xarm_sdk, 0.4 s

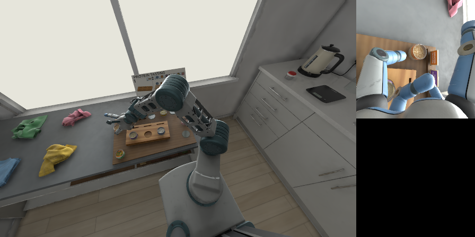R 555 352 108, 41 49 -77, 77 -63 1, 63, tips 0 -41 158, 116 0 144, 0 41 158, 23 0 98. Base. Camera 11 139 767, 58 -20 -79, -32 -95 0
arm.set_servo_cartesian([554.7, 351.9, 107.5, 179.5, -39.6, 51.0])
arm.set_gripper_position(333)
arm.move_thumb(0.0, -41.2, 157.8)
arm.move_index(116.2, 0.0, 144.1)
arm.move_middle(0.0, 40.8, 158.0)
arm.move_ring(23.4, 0.0, 98.5)
base.move(0.0, 0.0, 0.0)

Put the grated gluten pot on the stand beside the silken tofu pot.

arm.set_servo_cartesian([588.9, 386.5, 94.1, 179.7, -40.1, 50.4])
arm.move_thumb(0.0, -41.1, 157.8)
arm.move_index(116.5, 0.0, 143.9)
arm.move_middle(0.0, 41.7, 158.2)
arm.move_ring(23.3, 0.0, 98.7)
base.move(0.1, 0.0, 0.0)
